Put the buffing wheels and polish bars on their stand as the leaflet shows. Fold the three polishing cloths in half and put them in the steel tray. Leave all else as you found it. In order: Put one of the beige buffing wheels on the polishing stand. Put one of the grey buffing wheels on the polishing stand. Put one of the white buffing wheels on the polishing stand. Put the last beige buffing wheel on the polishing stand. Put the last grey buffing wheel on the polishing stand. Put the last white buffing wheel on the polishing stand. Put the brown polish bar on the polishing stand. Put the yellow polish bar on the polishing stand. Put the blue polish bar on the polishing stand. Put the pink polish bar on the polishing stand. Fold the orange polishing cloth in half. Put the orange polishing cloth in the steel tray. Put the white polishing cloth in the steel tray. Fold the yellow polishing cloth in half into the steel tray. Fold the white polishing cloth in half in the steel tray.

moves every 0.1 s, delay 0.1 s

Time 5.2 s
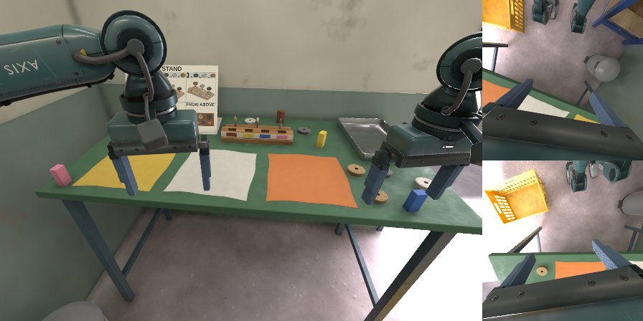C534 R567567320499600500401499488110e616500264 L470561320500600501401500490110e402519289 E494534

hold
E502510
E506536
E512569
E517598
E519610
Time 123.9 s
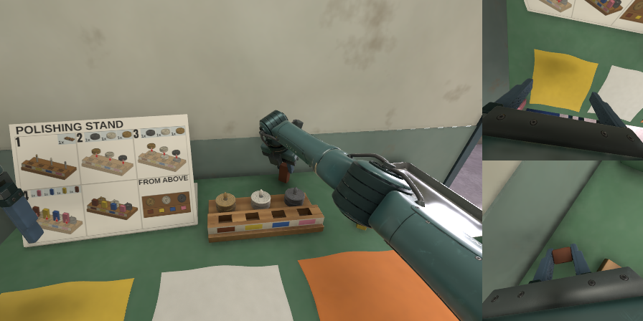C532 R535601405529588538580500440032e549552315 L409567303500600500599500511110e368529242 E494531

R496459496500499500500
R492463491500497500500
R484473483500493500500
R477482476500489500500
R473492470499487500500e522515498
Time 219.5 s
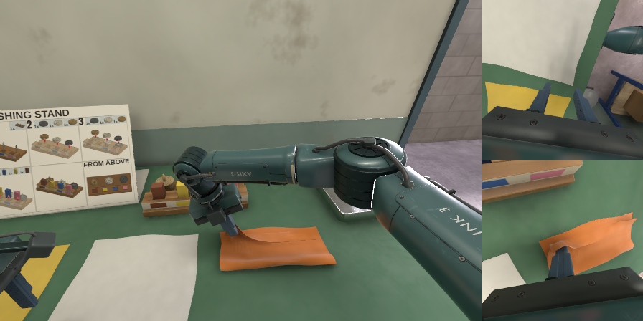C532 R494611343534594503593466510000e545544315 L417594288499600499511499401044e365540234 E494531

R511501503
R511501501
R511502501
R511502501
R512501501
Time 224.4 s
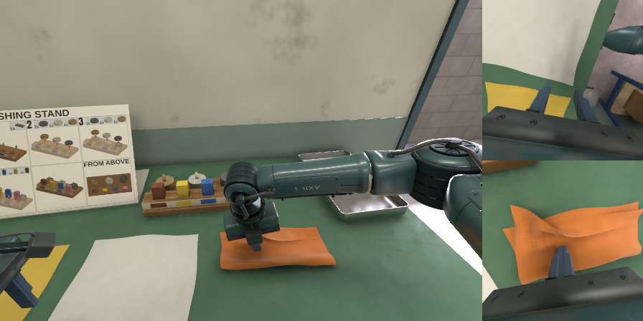C532 R508614335514598511598485512000e573545314 L417594288499600499511499401044e365540233 E494531

R503501507
R502500508
R502500509
R502500509
R503500508
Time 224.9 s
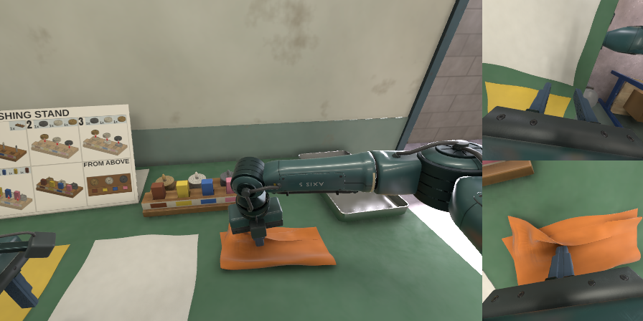C532 R510615339513599510598486511000e574545314 L417594288499600499511499401044e365540233 E494531

R504499507
R505499505
R506500504
R508500503
R509500503
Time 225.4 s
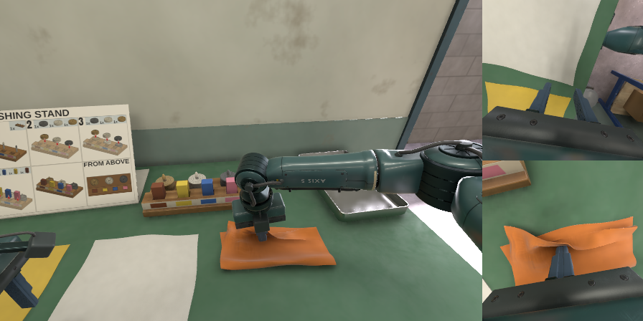C532 R512615342513599511598486511000e576545314 L417594288499600499511499401044e365540234 E494531

R509500503
R509500502
R509500502
R509500502
R508500502
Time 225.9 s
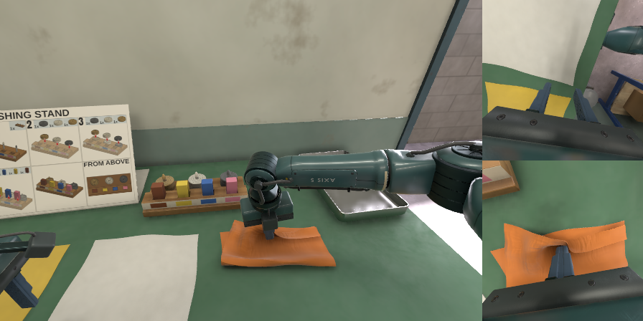C532 R517615344513599511598486511000e580545313 L417594288499600499511499401044e365540234 E494531

R506500502
R505500502
R503500501
hold
hold
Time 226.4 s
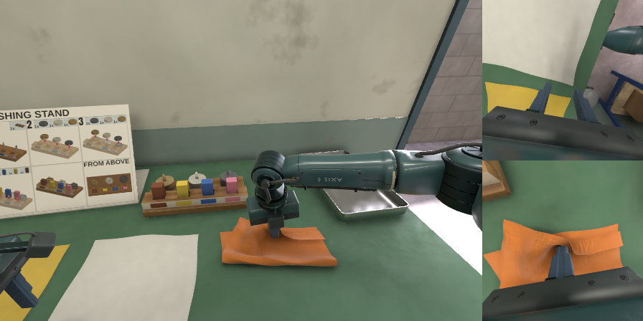C532 R519615344513599511598486511000e581545312 L417594288499600499511499401044e365540234 E494531

hold
R502500500
R505500500
R508500500
R509500501499499500500
R510500501
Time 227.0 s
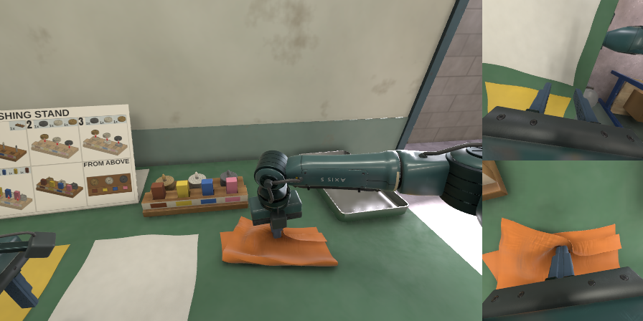C532 R522615345513599511598486511000e584545311 L417594288499600499511499401044e365540234 E494531

R510499501
R511499500
R511500500
R510500500
R510500501
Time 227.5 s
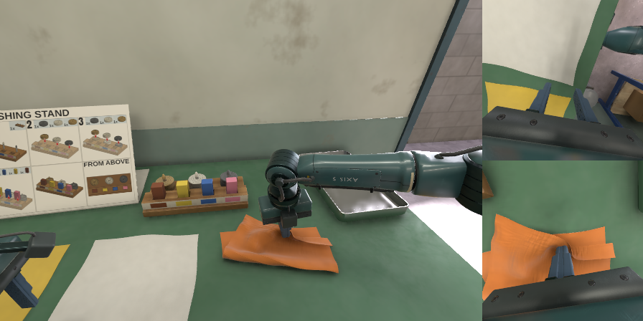C532 R527614345513599510598486512000e588545309 L417594288499600499511499401044e365540234 E494531

R510500501
R511500501
R511500501
R510500501
R510500501
